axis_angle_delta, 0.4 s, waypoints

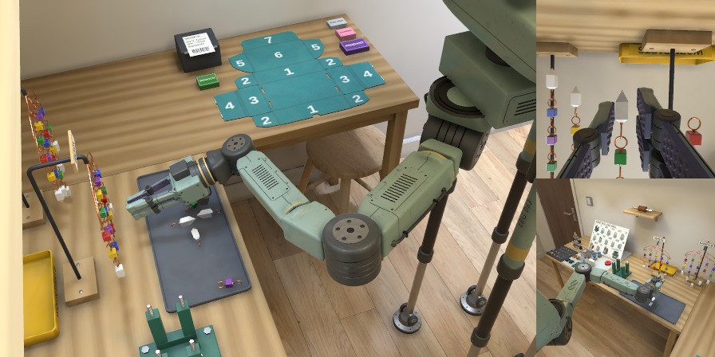R 869 -151 111, 97 0 -26, -1 100 -2, 19. Base. Camera 813 714 983, -19 -68 -71, -95 30 -4

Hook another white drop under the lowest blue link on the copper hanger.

position: -3.6 1.3 -1.1; rotation: -0.58 0.79 0.19 34.7
base: 0.0 0.0 0.0
